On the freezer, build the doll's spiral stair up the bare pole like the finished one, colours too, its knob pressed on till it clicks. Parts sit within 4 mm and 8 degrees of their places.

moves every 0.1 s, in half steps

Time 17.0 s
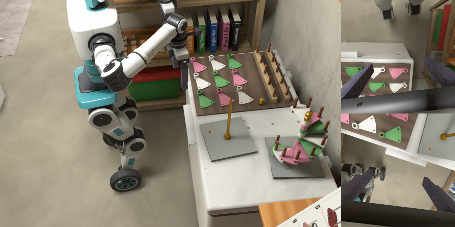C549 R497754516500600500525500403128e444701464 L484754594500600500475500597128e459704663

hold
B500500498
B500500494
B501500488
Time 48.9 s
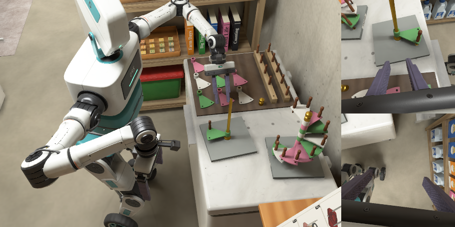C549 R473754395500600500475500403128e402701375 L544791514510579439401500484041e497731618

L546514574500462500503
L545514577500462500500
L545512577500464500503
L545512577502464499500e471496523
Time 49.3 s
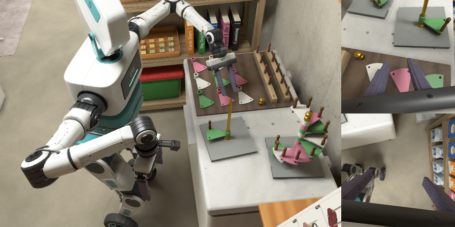C549 R473754395500600500475500403128e402701375 L554794530526578444410500457047e489731626

L546512574502462499503e473496520
L544512575500464500500e474500520
L539514570500466500500e477500515
L530510554502474499500
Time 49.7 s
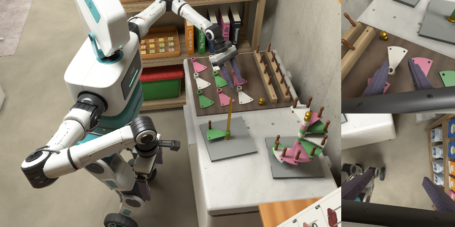C549 R473753395500600500475500403128e402701375 L563797546540579453425500434050e483731629

L518506534500484500500
L509504516500492500500
hold
hold
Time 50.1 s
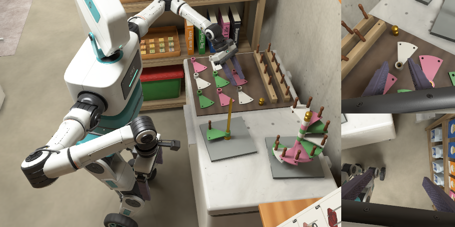C549 R473753395500600500475500403128e402701375 L566798551544579457430500429050e482731630

hold
hold
L503508495500500500495
L508520491500500500488
L510536491
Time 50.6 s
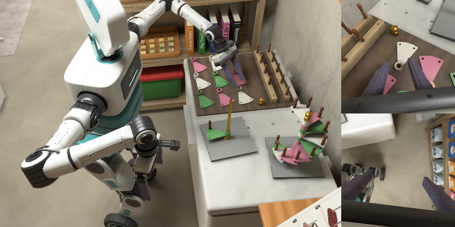C549 R473754395500600500475500403128e402701375 L567799550544579457430500429050e483731629

L508542491500500500487
L503538495
L500530500
L500516500
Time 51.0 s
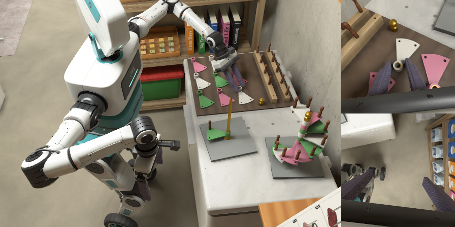C549 R473754395500600500475500403128e402701375 L568808549544579457430500429037e486733628

hold
hold
L500498500500500500478
hold
hold
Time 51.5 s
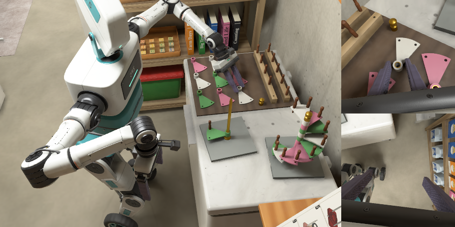C549 R473754395500600500475500403128e402701375 L568808549544579457430500429026e486733627

hold
L500498500
L500484500
L500470500
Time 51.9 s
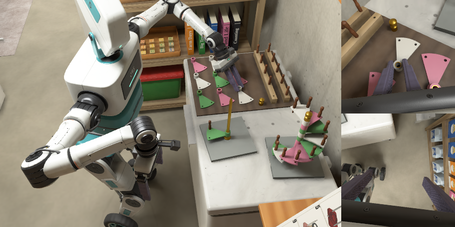C549 R473754395500600500475500403128e402701375 L568807549544579457430500429023e486733628

L498462494500504500500
L494462487500508500500
L487454470500518500500
L479448456500528500500
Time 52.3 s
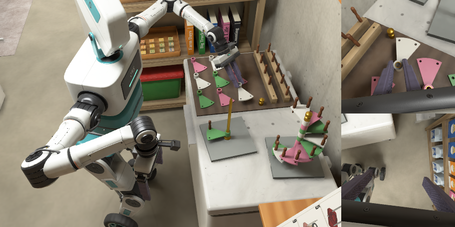C549 R473754395500600500475500403128e402701375 L566798545541579454425500434023e485732628

L474444445500534500500
L471444442500536500500
L469442442500538500500e524482481
L467440445501538502500
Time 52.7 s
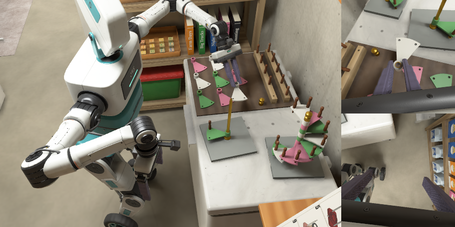C549 R473754395500600500475500403128e402701375 L560785533527579445410501456023e490729625

L467440445498536501500
L467440445498536501500
L469440444500538500500
L469440444500538500500
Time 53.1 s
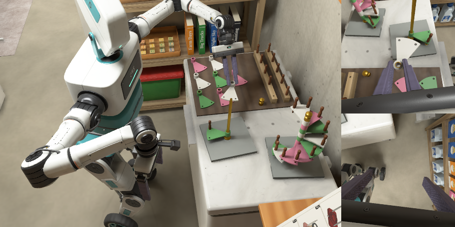C549 R473753395500600500475500403128e402701375 L553772521511579439401500483023e497725619

L471440444500536500500
L473438441500536500500
L474438439500536500500e540470443
L475438436500536500500
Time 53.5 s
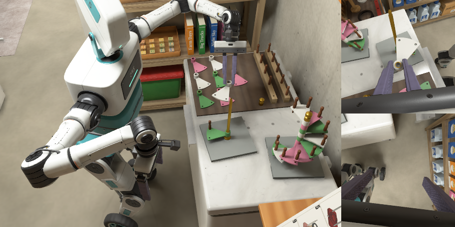C549 R473754395500600500475500403128e402701375 L547759509493579439401500511023e505720607

L481438433500536500500
L483442428498536501500
L490444422498536501500
L497448416500536500500
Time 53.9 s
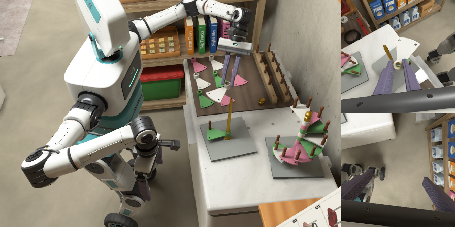C549 R473753395500600500475500403128e402701376 L543746493476579443408500538023e514714588

L505462417500530500500
L509476424499524498500
L509494452499514498500
L506508477
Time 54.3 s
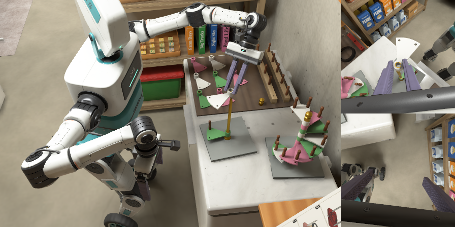C549 R473754395500600500475500403128e402701376 L544740477466579449417500556023e517710563

L505510494
hold
L502500501500500500500
hold
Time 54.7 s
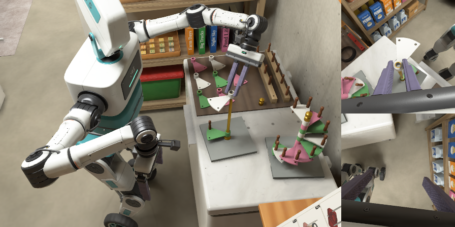C549 R473754395500600500475500403128e402701375 L544741477466579449417500555023e518711563

L500500500
hold
L500508500500502500500
L502516499
L502526499
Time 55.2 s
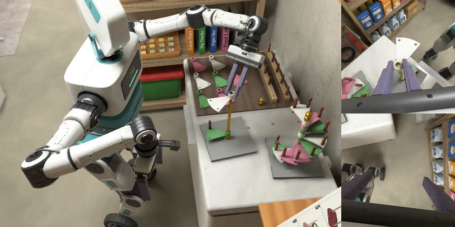C549 R473754395500600500475500403128e402701375 L544743477465579449417500556023e518712562

L502532499
L501540502
L500550500
L500570500e505528517
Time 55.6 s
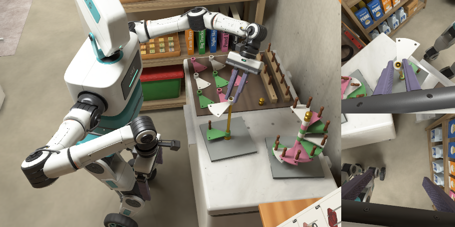C549 R473753395500600500475500403128e402701375 L545752477465579449417500556023e519717565

L500592500
L500602500
L500606500
L500606500
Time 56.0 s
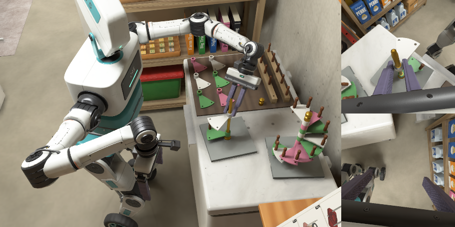C549 R473754395500600500475500403128e402701375 L545773477465579449417500556023e520727568

L500602500
L500584500
L500564500
L500542500
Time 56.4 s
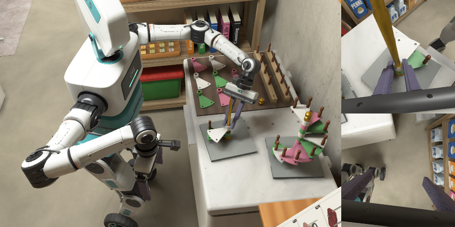C549 R473753395500600500475500403128e402701375 L545792477465579449417500556023e520736569

L500524500
L500510500
hold
hold
